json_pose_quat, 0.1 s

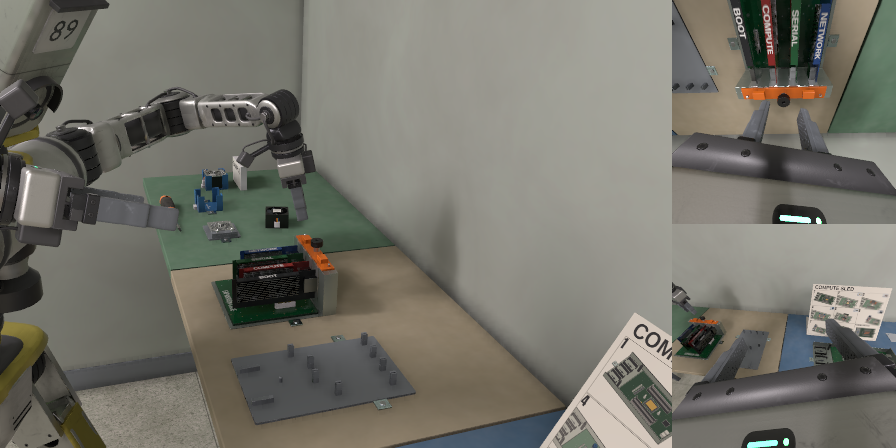R 337 -254 418, 83 48 -29, 54 -81 22, 110. L 442 366 191, 22 8 -97, -14 99 5, 40. Base. Camera 543 -867 665, -2 93 -38, 100 4 5
{"right": {"position": [0.337, -0.254, 0.418], "rotation": [0.085, -0.747, -0.296, -0.589], "gripper": 0.110}, "left": {"position": [0.442, 0.366, 0.191], "rotation": [0.115, -0.069, 0.990, 0.034], "gripper": 0.040}, "base": [0.000, 0.000, 0.000]}

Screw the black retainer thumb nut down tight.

{"left": {"position": [0.426, 0.360, 0.200], "rotation": [0.170, -0.069, 0.982, 0.047]}}
